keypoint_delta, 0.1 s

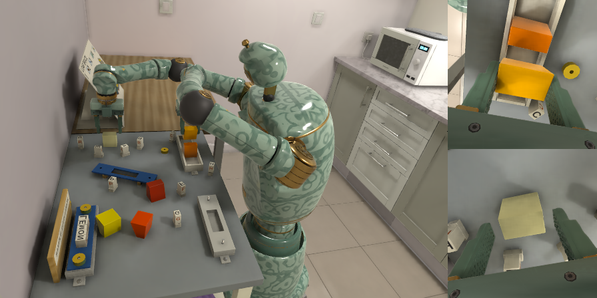R -367 624 1057, -1 100 0, 98 1 22, 66. L -61 586 1046, 0 100 0, -96 0 -27, 49. Base. Camera 689, 6 53 85, 99 -11 0

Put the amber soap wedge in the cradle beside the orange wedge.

R500522500500500501501499498 L498531501503499502495499499 B500500500
